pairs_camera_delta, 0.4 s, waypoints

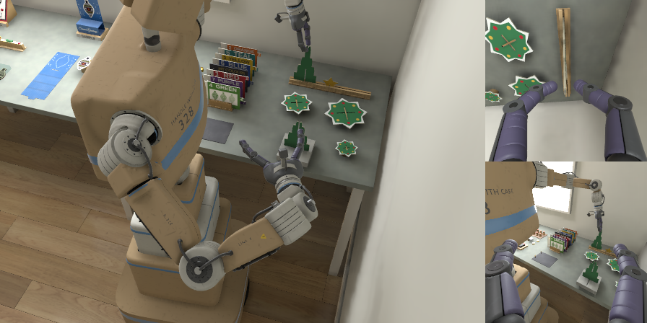R 75 -56 1217, -19 -71 68, 98 -19 8, 126, tips 0 -74 146, 0 74 147. L 235 -426 1779, 34 65 68, 30 -76 58, 21, tips 0 18 146, 0 -19 146. Base. Camera 1293, 0 -64 -77

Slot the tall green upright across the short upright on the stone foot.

R: position x=+0 y=+0 z=+0 rotation rx=+0.1 ry=+0.0 rz=+0.0 | L: position x=+5 y=+10 z=+10 rotation rx=+0.0 ry=+0.1 rz=-0.2 grip=-11 thumb thumb_x=+0 thumb_y=-5 thumb_z=-2 index index_x=+0 index_y=+8 index_z=-2 | base forward=+0 left=+0 turn_left=+0.0
